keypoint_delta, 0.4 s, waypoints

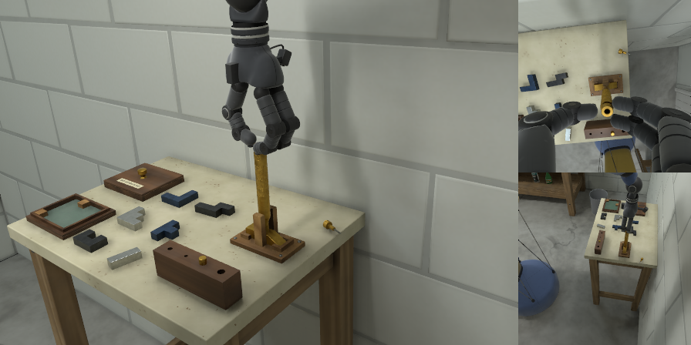R -22 315 831, 0 100 0, 65 0 -76, 20, tips 0 -22 159, 15 20 160, -15 20 160. Camera 509, -3 40 92, 100 7 0

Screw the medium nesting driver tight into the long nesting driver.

R498500498486500470514500529t500500500i500500500m500500500
